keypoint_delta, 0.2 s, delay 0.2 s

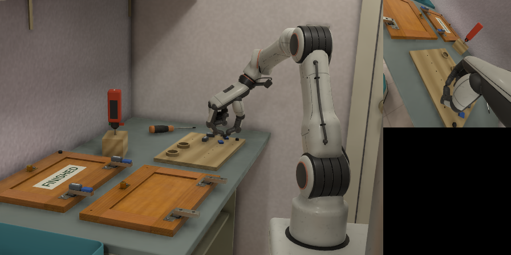R 131 532 1844, 1 100 1, -98 1 -20, 0, tips 25 52 154, 26 79 157, 9 62 97, -14 58 86, -31 57 78. Camera 1391, 1 26 96, 100 -3 0

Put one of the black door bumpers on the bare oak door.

R441500415505499504505500502t500502499i500499499m500500500r500500500l501500500
